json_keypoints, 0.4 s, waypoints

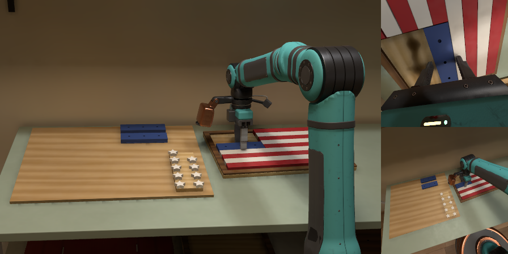R 657 273 38, -14 -8 -99, -92 -35 16, 57. Camera -910 201 823, 89 14 -43, 17 -98 5
{"arm": {"points": [673.9, 283.4, 156.3, 692.7, 287.0, 31.8, 622.1, 260.0, 43.9]}}

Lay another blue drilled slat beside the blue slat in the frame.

{"arm": {"points": [673.2, 297.8, 181.7, 694.4, 302.4, 56.8, 619.2, 273.6, 69.7]}}
